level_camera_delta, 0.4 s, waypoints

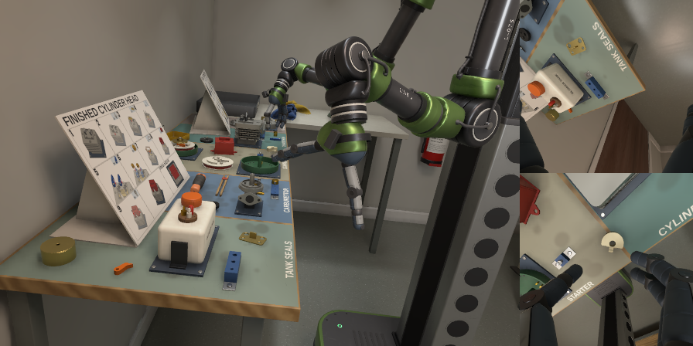R 88 310 1455, -3 100 -3, 63 4 78, 60, tips 0 -39 145, 12 38 147, -12 38 147. L 121 253 609, -32 94 11, 65 30 -70, 126, tips 0 103 127, 12 -103 129, -12 -103 128. Base. Camera 426, 3 34 94, 100 -9 0

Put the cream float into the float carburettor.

R501541508502508496501t500499500i500501500m500501500 L520497437482578472500t500500500i500500500m500501500 B500500500
